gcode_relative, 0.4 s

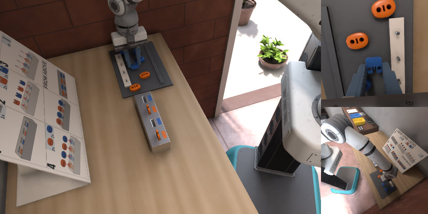R -113 -624 43, 8 4 -100, 53 -84 1, 25. Base. Camera 542 -318 664, -60 -20 -78, -26 97 -5

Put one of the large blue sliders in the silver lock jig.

G91 G1 X18.3 Y15.0 Z24.5 A4.1 B-8.3 C-26.3 S14.8
